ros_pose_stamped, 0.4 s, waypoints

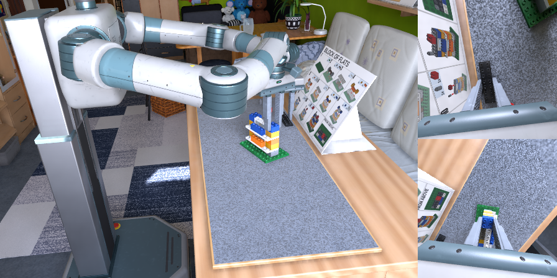R 612 -191 128, 0 0 -100, -91 -40 0, 30. L 728 77 25, 0 0 -100, -100 -2 0, 31. Base. Camera 360 -1202 630, 4 88 -47, 100 -8 -6
right_pose: {position: {x: 0.6121, y: -0.1906, z: 0.1281}, orientation: {x: -0.838, y: 0.546, z: 0.001, w: 0.002}}
right_gripper: {position: 0.0303}
left_pose: {position: {x: 0.7284, y: 0.0773, z: 0.0249}, orientation: {x: -0.713, y: 0.701, z: -0.001, w: 0.000}}
left_gripper: {position: 0.0306}
base: {forward: 0.0000, left: 0.0000, turn_left: 0.000}

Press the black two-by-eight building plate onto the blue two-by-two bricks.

right_pose: {position: {x: 0.6122, y: -0.1909, z: 0.1278}, orientation: {x: -0.838, y: 0.545, z: 0.003, w: 0.001}}
right_gripper: {position: 0.0433}
left_pose: {position: {x: 0.7291, y: 0.0771, z: 0.0246}, orientation: {x: -0.713, y: 0.701, z: 0.000, w: 0.000}}
left_gripper: {position: 0.0210}
base: {forward: 0.0000, left: 0.0001, turn_left: 0.000}
